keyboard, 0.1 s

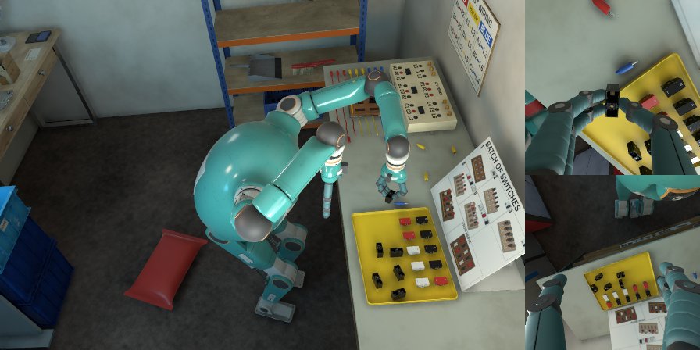R 81 1035 844, 0 100 0, 29 0 96, 126, tips 0 -75 146, 12 74 147, -12 74 147. L 310 1281 1022, -1 100 0, 76 0 -65, 15, tips 0 16 145, 12 -16 146, -12 -16 146. Base. Camera 2188, -9 74 67, 99 12 0

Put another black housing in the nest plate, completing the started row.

L> d2 f1 w29 e3 x15
